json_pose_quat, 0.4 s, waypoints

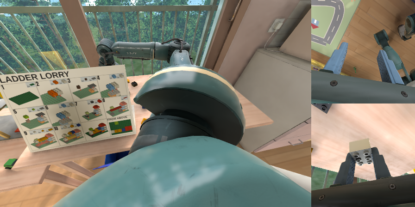R 476 -470 99, 34 -7 -94, 19 98 0, 30. L 392 186 221, 0 0 -100, -66 -75 0, 54. Base. Head -71 45. Camera 56 -77 439, 23 -67 -71, -95 -32 0
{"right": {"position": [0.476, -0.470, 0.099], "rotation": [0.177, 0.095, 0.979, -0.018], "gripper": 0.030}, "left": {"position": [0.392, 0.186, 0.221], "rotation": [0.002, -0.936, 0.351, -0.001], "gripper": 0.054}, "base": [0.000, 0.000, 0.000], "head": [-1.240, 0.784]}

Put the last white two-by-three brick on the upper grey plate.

{"right": {"gripper": 0.000}, "base": [-0.007, 0.010, -0.201]}
